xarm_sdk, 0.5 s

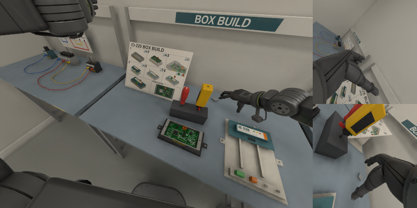R 537 -287 114, 35 -9 -93, 69 70 19, 81, tips 12 -11 103, 20 89 104, 6 89 105, -9 34 55, -18 33 50. L 544 244 483, 93 -37 -1, -37 -93 4, 81, tips 13 10 103, 18 -89 104, 3 -89 105, -11 -90 102, -24 -88 86. Base. Camera 131 13 497, 66 11 -74, 17 -99 0
right.set_servo_cartesian([536.8, -287.5, 113.8, 168.3, 17.7, 132.0])
right.set_gripper_position(850)
right.move_thumb(12.2, -10.7, 103.1)
right.move_index(20.0, 89.5, 104.2)
right.move_middle(5.6, 89.0, 104.8)
right.move_ring(-8.6, 33.5, 55.3)
right.move_little(-18.3, 32.5, 49.8)
left.set_servo_cartesian([543.6, 244.1, 483.2, 105.0, -87.8, 53.1])
left.set_gripper_position(850)
left.move_thumb(12.7, 10.3, 103.3)
left.move_index(17.7, -89.0, 104.3)
left.move_middle(3.3, -89.5, 105.3)
left.move_ring(-10.5, -90.1, 102.1)
left.move_little(-23.6, -87.9, 85.7)
base.move(0.0, 0.0, 0.0)

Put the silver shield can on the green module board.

right.set_servo_cartesian([627.6, -293.1, 94.6, 174.9, 7.1, 130.9])
right.set_gripper_position(520)
right.move_thumb(12.4, 10.4, 104.5)
right.move_index(19.9, 70.2, 105.3)
right.move_middle(5.6, 68.5, 104.8)
right.move_ring(-8.6, 33.8, 54.8)
right.move_little(-18.0, 32.5, 49.8)
left.set_servo_cartesian([544.0, 244.1, 483.1, 104.7, -87.8, 53.4])
base.move(0.1, 0.0, 0.0)
